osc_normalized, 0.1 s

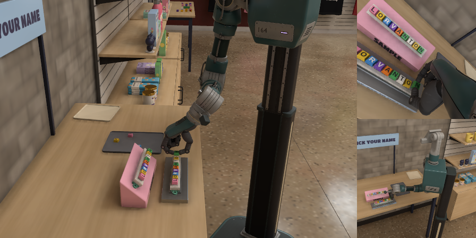R 409 -163 50, 0 0 -100, 54 -84 0, 5, tips 18 32 107, 18 60 109, 6 45 63, -10 43 56, -22 42 51. Base. Camera 1329 456 678, -76 -51 -41, -56 83 2

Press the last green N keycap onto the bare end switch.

[0.000, -0.001, -0.005, 0.000, 0.000, 0.000, 1.00, 0.000, 0.000, 0.000, 0.000, 0.000, 0.000, 0.000, 0.000, 0.000, 0.000, 0.000, 0.000, 0.000, 0.000, 0.000, 0.000, 0.000, 0.000]
